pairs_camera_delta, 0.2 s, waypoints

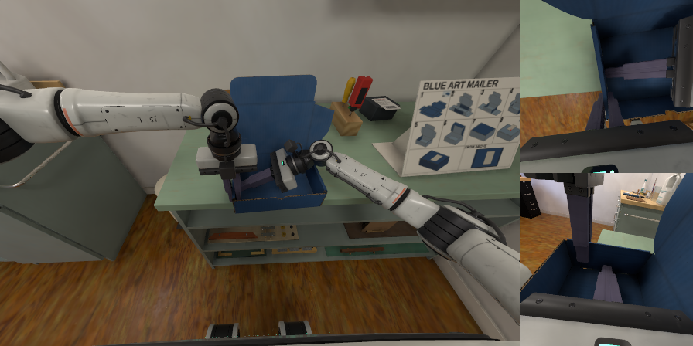R -57 42 556, -88 37 28, -9 -73 67, 0. L -72 65 499, 0 68 73, 100 -7 6, 9. Base. Head -2 47. Camera 454, 0 -68 -73

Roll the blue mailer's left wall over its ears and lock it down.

R: position x=-1 y=+5 z=+4 rotation rx=-0.3 ry=+0.5 rz=-0.6 | L: position x=+1 y=+1 z=+1 rotation rx=+0.0 ry=+0.1 rz=+0.0 grip=+11 | base forward=+0 left=+0 turn_left=+0.0 | head pan=+0.1 tilt=+0.0
